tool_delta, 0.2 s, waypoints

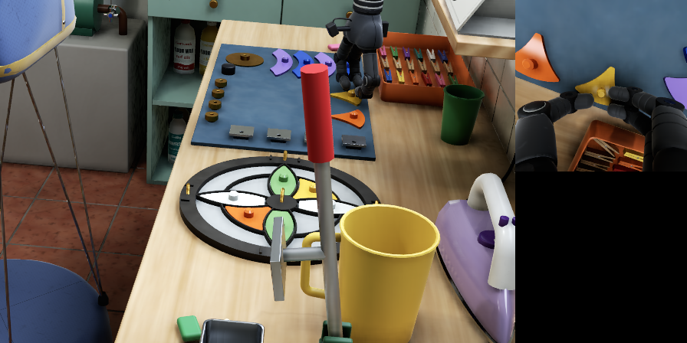R 253 660 1667, -1 100 0, -28 0 96, 20, tips 0 -22 159, 15 20 160, -15 21 160. Base. Camera 1522, 3 46 89, 100 -7 0

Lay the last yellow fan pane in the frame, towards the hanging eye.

R500500505500500500501t500499500i500500500m500501501 B500500500
